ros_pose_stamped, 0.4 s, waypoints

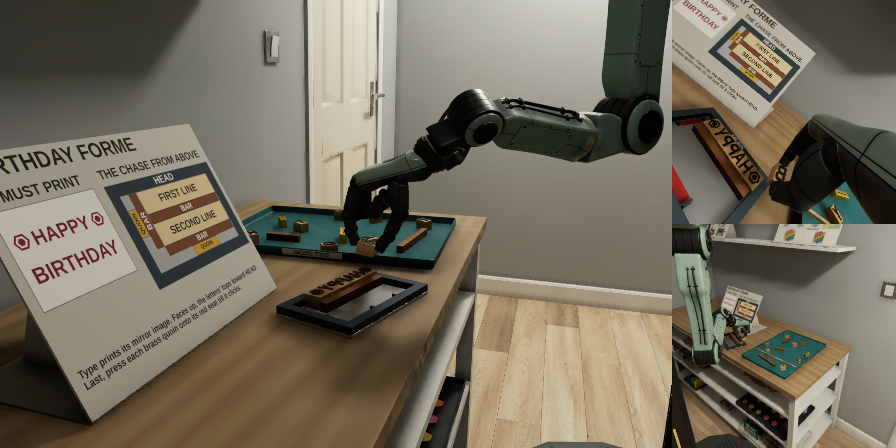R 409 332 74, 19 5 -98, 95 25 19, 14, tips 20 32 149, 21 77 150, 8 54 76, -13 52 67. Base. Camera -53 1205 349, 50 -83 -24, -86 -51 0
pose: {position: {x: 0.4093, y: 0.3316, z: 0.0743}, orientation: {x: 0.609, y: 0.787, z: 0.076, w: 0.059}}
gripper: {position: 0.0138}
thumb: {thumb_x: 0.0196, thumb_y: 0.0324, thumb_z: 0.1485}
index: {index_x: 0.0206, index_y: 0.0766, index_z: 0.1499}
middle: {middle_x: 0.0082, middle_y: 0.0539, middle_z: 0.0756}
ring: {ring_x: -0.0134, ring_y: 0.0516, ring_z: 0.0674}
base: {forward: 0.0000, left: 0.0000, turn_left: 0.000}

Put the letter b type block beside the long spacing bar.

pose: {position: {x: 0.3565, y: 0.3594, z: 0.0703}, orientation: {x: 0.716, y: 0.690, z: 0.079, w: 0.079}}
gripper: {position: 0.0000}
thumb: {thumb_x: 0.0205, thumb_y: 0.0417, thumb_z: 0.1466}
index: {index_x: 0.0217, index_y: 0.0680, index_z: 0.1476}
middle: {middle_x: 0.0081, middle_y: 0.0534, middle_z: 0.0763}
ring: {ring_x: -0.0134, ring_y: 0.0508, ring_z: 0.0680}
